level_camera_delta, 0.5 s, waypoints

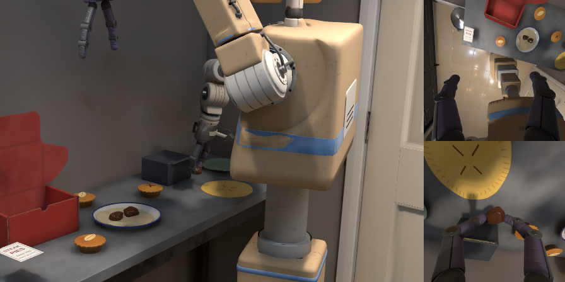R -25 609 1973, -21 97 8, -37 -1 -93, 29, tips 0 -23 145, 0 23 146. L -233 189 1449, -1 100 0, 30 0 95, 126, tips 0 75 146, 0 -74 147. Base. Camera 681, 1 26 97, 100 -3 0

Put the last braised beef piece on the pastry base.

R400501326497507494485t500501500i500498499 L500500500 B500500500
